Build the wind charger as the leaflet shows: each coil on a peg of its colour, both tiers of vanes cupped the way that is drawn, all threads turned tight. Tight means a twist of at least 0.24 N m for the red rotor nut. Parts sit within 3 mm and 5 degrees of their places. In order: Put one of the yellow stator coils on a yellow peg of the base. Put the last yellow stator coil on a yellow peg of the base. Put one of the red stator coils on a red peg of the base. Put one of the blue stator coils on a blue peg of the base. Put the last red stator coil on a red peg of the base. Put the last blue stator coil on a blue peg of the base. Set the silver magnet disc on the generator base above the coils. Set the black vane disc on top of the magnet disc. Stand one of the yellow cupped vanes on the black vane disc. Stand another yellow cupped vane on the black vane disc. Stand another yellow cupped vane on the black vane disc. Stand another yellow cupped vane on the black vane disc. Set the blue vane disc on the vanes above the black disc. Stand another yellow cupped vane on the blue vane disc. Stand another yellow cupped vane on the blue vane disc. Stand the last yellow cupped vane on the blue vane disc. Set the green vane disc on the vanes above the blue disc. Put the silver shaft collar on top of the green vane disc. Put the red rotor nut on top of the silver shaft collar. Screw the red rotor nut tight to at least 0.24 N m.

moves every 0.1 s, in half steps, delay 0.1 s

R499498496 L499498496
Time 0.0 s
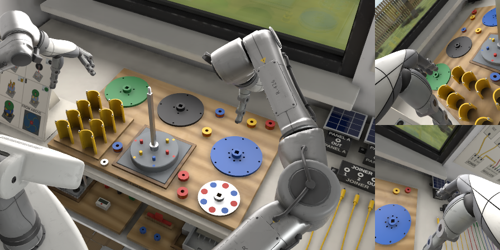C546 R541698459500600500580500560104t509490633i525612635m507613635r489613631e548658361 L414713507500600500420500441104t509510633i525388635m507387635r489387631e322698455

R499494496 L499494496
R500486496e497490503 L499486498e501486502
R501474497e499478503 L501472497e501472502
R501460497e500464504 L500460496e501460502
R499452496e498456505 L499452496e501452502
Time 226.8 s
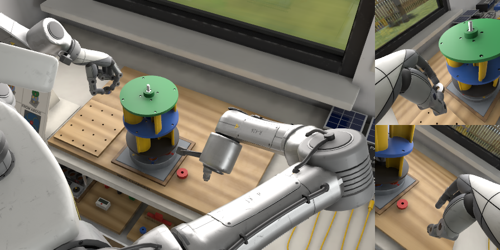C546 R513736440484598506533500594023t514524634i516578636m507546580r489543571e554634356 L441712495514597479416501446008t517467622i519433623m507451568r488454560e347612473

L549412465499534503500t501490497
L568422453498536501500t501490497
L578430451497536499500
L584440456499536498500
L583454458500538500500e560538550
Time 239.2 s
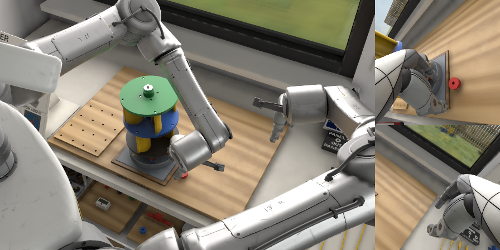C546 R553704445483598506533500594023t514524634i516578636m507546580r489543571e561617340 L493750452475597504493503400027t514479634i517420636m507453580r490457571e466641472

L510530520
L502512506501504497500
hold
hold
L499498498500500500500
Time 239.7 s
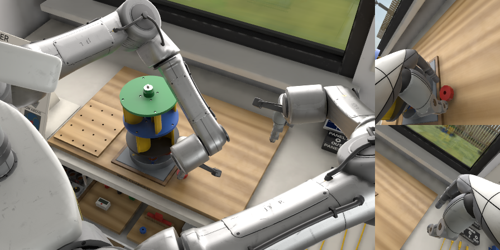C546 R553704445483598506533500594023t514524634i516578636m507546580r489543571e561617340 L495757458475597508481503402027t514479634i517420636m507453580r490457571e466645472

L499498498
hold
R496498500
R496498500
hold
L497498499
hold
L497504499t501496500i500504500
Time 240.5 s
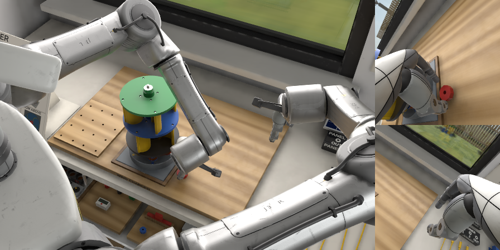C546 R553704445483598506533500594023t514524634i516578636m507546580r489543571e561617340 L495757457475597508481503402027t514479634i517420636m507453580r490457571e466645472

L496514501500496500500t501495500i500505500
L496522501t501495500i500505500
L497524499t501496500i500505500
L497516499t501496500i500505500
L497508499t500501500i500506500
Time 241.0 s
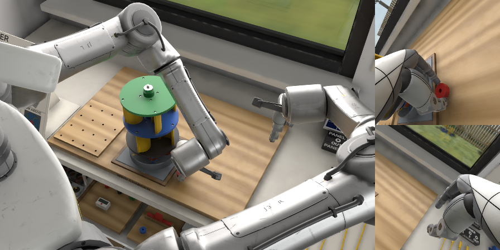C546 R553704445483598506533500594023t514524634i516578636m507546580r489543571e561617340 L495762458475596507483503402018t515474634i517426636m507453580r490457571e466648471

Li500506500
Lt500495499i500505499
L499498498t501485497i501512496m500500497r500499497
Lt502477494i502518493r500500497
Lt502477494i503520493m500500496r500500497
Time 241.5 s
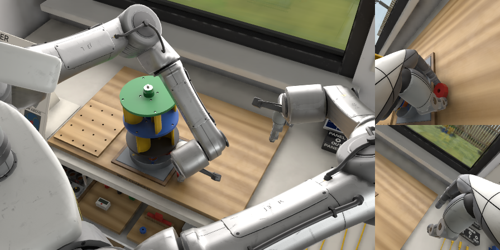C546 R553704445483598506533500594023t514524634i516578636m507546580r489543571e561617340 L495763458475597507483503402015t515473634i516430635m507453579r490456570e466649471

Lt502477493m500500497r500500497
Lt502477493m500500497r500500497
Lt502478493m500500497r500500497
Lt501478494i503520493m500500497r500500497
Lt501478494m500500497r500499497
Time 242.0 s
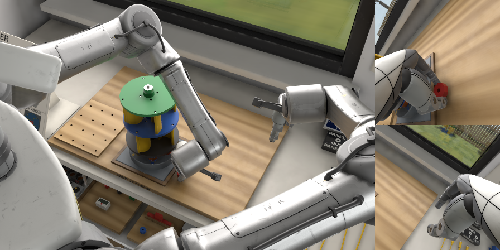C546 R553704445483598506533500594023t514524634i516578636m507546580r489543571e561617340 L495762458475597507483503402014t515472634i516430635m507453574r490456565e466649471

Lt501478494m500500497r500499497
L496498500t501478494m500500497
Lt501478494m500500497r499499498
Lt501478494m500499497
Lt501478494r500499499
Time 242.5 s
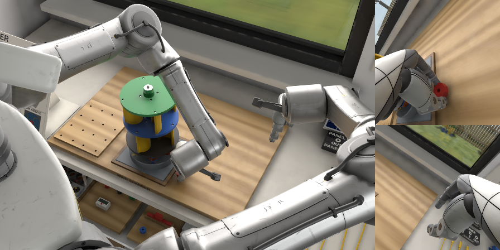C546 R553704445483598506533500594023t514524634i516578636m507546580r489543571e561617340 L494762458475597507483503402015t515472634i516430635m507452569r489455561e466649471

Lt501478494r500499499
R500498494 L499496498t501478494
R508496471 L499488498t501478494
R518494446 L501476502t501478493
R525494418 L513460517t501478493
R525496401 L526446535500498500500t501478494
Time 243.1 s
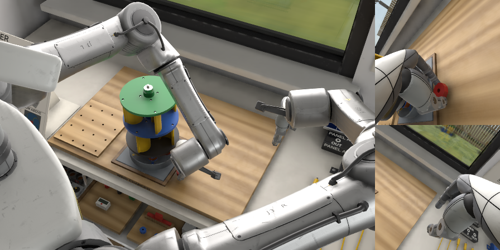C546 R555704440484598506533500594022t514524634i516578636m507546580r489543571e562616335 L494761458475597507483503402015t515472634i516430635m507452568r489454560e466647472

R523498395 L534432551t501478494
R520500399e513498414 L536422561t501478494
R514502413e508500424 L534416568t501478494
R510502434 L532414567500498500500t501478493
R505502462 L525410566t500478493
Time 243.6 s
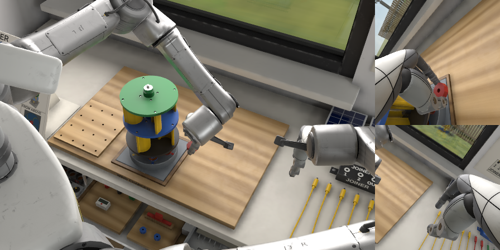C546 R561704416484598507533499594022t514524634i516578636m507546580r489543571e566613312 L503744471475596507483502401015t515472634i516430635m507452568r489454560e461633476

L518408564499496498500t500478493
L509406563t500478494
L498404558500496500500t500478494
L485400551503494501500t500478494
L473398542502494499500t500478494
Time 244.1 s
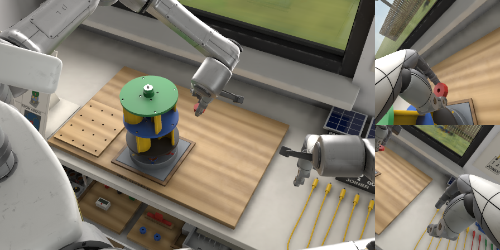C546 R562704411483598506533500594022t514524634i516578636m507546580r489543571e566614308 L507720487475597505486502401015t515472634i516430635m507452568r489454560e451618481

L460400530500492500500t500478493
L447404518500492500500t500478493
L434412499501492502500t500478493
L421422483501492502500t500478494
L414438464501490502500t500478494e437458502
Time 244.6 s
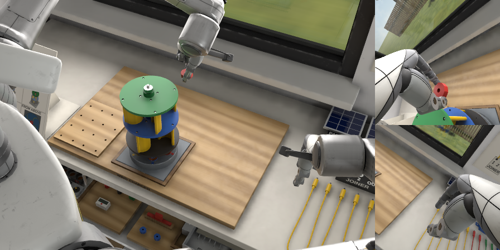C546 R562704411483598506533500594022t514524634i516578636m507546580r489543571e566614308 L496696494475597505492503400015t515472634i516430635m507452568r489454560e434602484

L410454453501490502500t500478494e442464500
L413478445499492503500t500478493e455476500
L424498445499494503500t500478493
L449522461499496503500t499478493
L473534478t499478494
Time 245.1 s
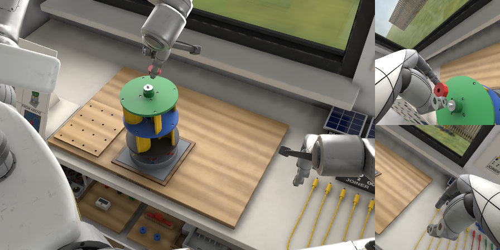C546 R562704411483598506533500594022t514524634i516578636m507546580r489543571e566614308 L475686483475597503499503400015t515472634i516430635m507452568r489454560e418594485

L488528492t499478494
Lt499478494
Lt499478493
L496498495t499478493
Lt499478493
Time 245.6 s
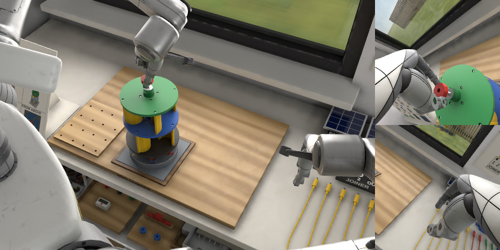C546 R562704411483598506533500594022t514524634i516578636m507546580r489543571e566614308 L472691481474597502500503400015t515472634i516430635m507452568r489454560e419596485

Lt499478494
L501500497t499478494
L505502496500498500500t499478494
L504504494t499478493
L500504496t499478493
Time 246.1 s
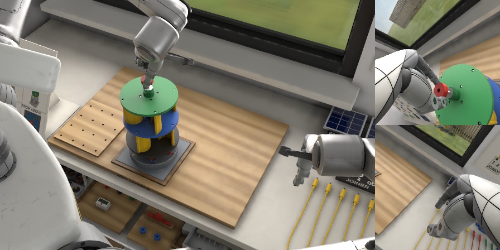C546 R562704411483598506533500594022t514524634i516578636m507546580r489543571e566614308 L472691480474597502500502400015t515472634i516430635m507452568r489454560e420596485

L499504496t499478493
L497506499t498478493
L497508499t498478494
L497506499t498478493
L499504498t498478494i504521493
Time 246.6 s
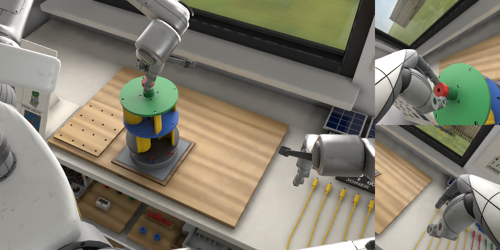C546 R562704411483598506533500594022t514524634i516578636m507546580r489543571e566614308 L472693480474597502501503400015t515472634i516430635m507452568r489454560e421597486

Lt498478494
Lt498478494
Lt498479494i503521493
Lt498479493
L501500497500504500500t498476493i503523492
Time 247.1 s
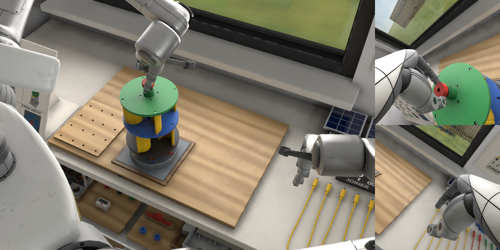C546 R562704411484598506533500594022t514524634i516578636m507546580r489543571e566614308 L472694480474597502501503400015t515472634i517430635m507452568r489454560e421598486

L500500496500512500500t498476493
L499500496500522500500t498476493i503524492
L499500496500528500500t498476492
L499500496500532500500t498476492i504524491
L498500494499536498500t498476492
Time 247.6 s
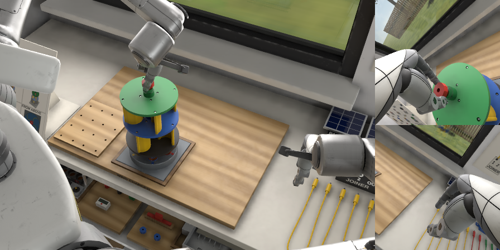C546 R562704411483598506533500594022t514524634i516578636m507546580r489543571e566614308 L472694480474596506486502401014t515471634i516430635m507452568r489454560e419597486

L499500496499536498500t498476492
L500500496500536500500t498477493
L500500494500536500500t498476493i503523492e477494500
L500500494500536500500t498476493
L500500494499536498500t498476493
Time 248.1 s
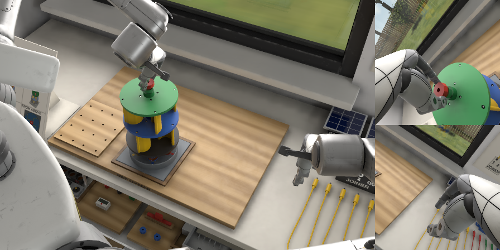C546 R562704411483598506533500594022t514524634i516578636m507546580r489543571e566614308 L472694480478596514456503410015t515471634i517430635m507452568r489454560e412596486

L498500494499536498500t498476492
L498500494500538500500t498476492i504524491
L498500494500536500500t498476493i504523492
L498500494500536500500t498476493
L498500494499536498500t498476492i503524491
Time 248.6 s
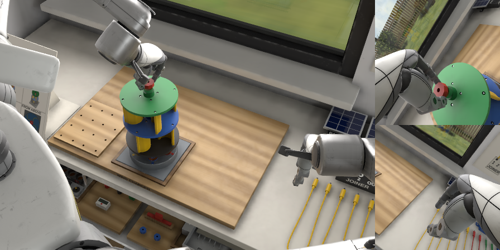C546 R562704411483598506533500594022t514524634i516578636m507546580r489543571e566614308 L472694480483596520430503428014t515471634i518430635m507452568r489454560e401596487

L498500494499536498500t498476492
L498500494500538500500t498476492
L498500494500538500500t498476492
L498500494500536500500t498476493i503523492e462504495
L498500494499536498500t498476493
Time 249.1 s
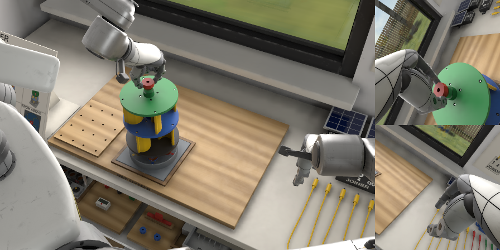C546 R562704411483598506533500594022t514524634i516578636m507546580r489543571e566614308 L472694480490596525411503454014t515471634i517430635m507452568r489454560e389597486

L498500494498536501500t498476493
L498500494498536501500t498476492
L495500493498536501500t498476492
L497500493499534498500t498476492
L498500494499530498500t498476493e478514498
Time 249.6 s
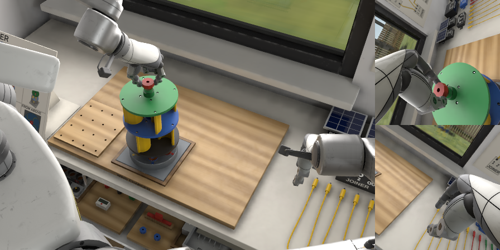C546 R562704412483598506533500594022t514524634i516578636m507546580r489543571e566614308 L472694479498597526401502483014t515471634i517430635m507452568r489454560e379599484

L496500495500528500500t498476492i503524491
L496500495498526501500t498476492
L498500494500520500500t498476493i503523492
Lt498476493
Lt498476492i504524491
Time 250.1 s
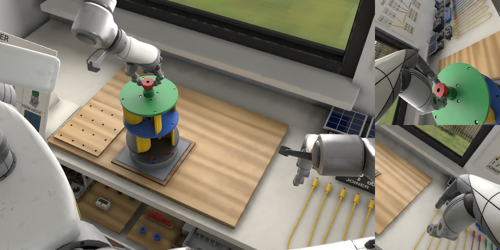C546 R562704411483598506533500594022t514524634i516578636m507546580r489543571e566614308 L472694479503596526400503504015t515471634i517430635m507452568r489454560e373601483

Lt498476492
Lt498476492
Lt499488497i502512497
Lt500499500i499500500
L498500494498498501500t500501500i500499500
L498500494500494500500
L499500496498490501500t500501500i501500500
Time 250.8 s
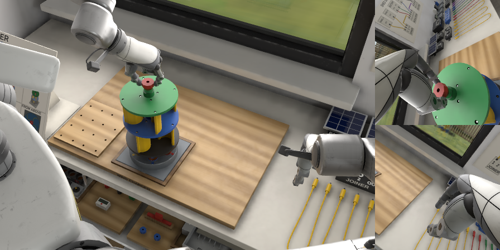C546 R562704411484598506533500594022t514524634i516578636m507546580r489543571e566614308 L472694479503597526400503504017t515473634i516428636m507452568r489454560e373601483

L499498498494486500500i500499500
L500498500489482500500t499505500i500496500m500500501r500500501
L500498500487480500500t499504500i499494500m500501506r500502505
L500498500489478500500t500503500m500502508r500503507
L500498500491472499500i500498500m500502508r500503507
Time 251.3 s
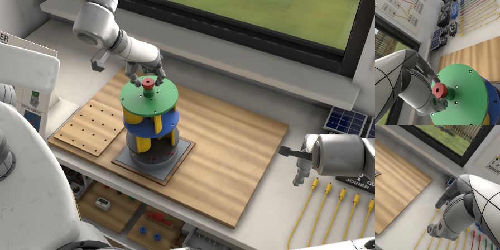C546 R562704411483598506533500594022t514524634i516578636m507546580r489543571e566614308 L472694479500598519400502490022t514476634i517424636m507452569r489454561e374601484

L500498500491466499500m499500506r500501506
L502496499493464498500m499499504r500500504
L501496497493464498500
L499498498493464498500m500500502r500500502
L498498501492464496500
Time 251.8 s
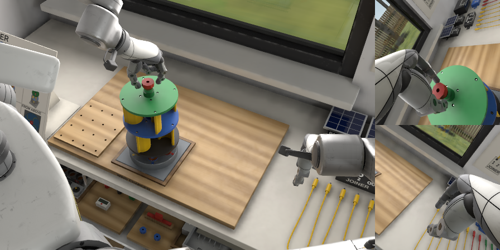C546 R562704411483598506533500594022t514524634i516578636m507546580r489543571e566614308 L472694479497599511407501462024t514477634i517421636m506453579r489457570e377601485

L498498501494464496500
L499498498494464496500e530492506
L499498498494464496500
L499498498494464496500
L497498499494464496500
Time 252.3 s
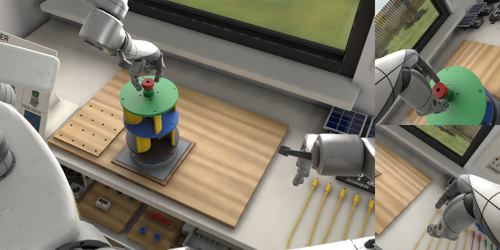C546 R562704411484598506533500594022t514524634i516578636m507546580r489543571e566614308 L472694480498600503424501435024t514477634i517421636m507453580r489457572e382600486

L497498499495448498500
L497498499497422499500e591488509
L499498498500400500500
L501498497503392501500
L500498496501390502500e621502499
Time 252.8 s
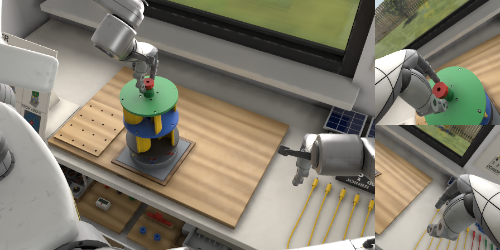C546 R562704411484598506533500594022t514524634i516578636m507546580r489543571e566614308 L472694480501600499472499404024t514477634i517421636m507453580r489457572e397598487

L499498496501390502500
L497498497501390502500
L497500497499392503500
L497500497499392503500e556528500
L497500497499390503500
